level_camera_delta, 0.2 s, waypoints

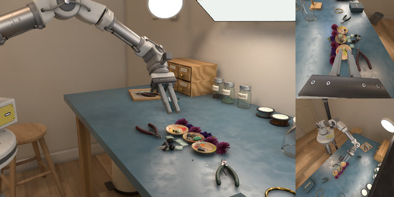R 77 265 809, 24 61 -75, -95 0 -30, 16. Camera 329, 0 27 96, 100 1 0

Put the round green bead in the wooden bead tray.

R506513483
